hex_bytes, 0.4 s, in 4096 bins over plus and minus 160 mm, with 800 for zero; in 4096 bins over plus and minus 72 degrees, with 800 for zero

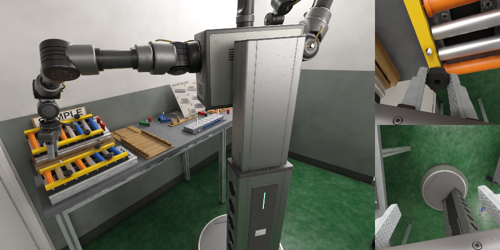R 451 102 1091, 0 100 0, 88 0 -48, 110. L -620 389 718, -20 98 -6, 26 0 -96, 30. Base. Camera 525, -3 38 93, 100 7 0

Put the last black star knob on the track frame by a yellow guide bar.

8008008008008008000007EF8038748028027F9FFF800800800
